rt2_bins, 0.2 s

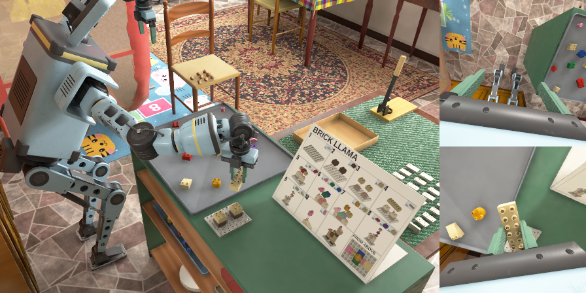R 386 -752 98, 0 0 -100, 57 -82 0, 30. L 432 17 317, 0 0 -100, 0 -100 0, 110. Base. Camera -221 -1573 1036, 43 66 -62, 84 -54 0

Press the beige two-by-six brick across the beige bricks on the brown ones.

0 114 117 127 128 128 104 255 128 128 128 128 128 128 0 128 128 128
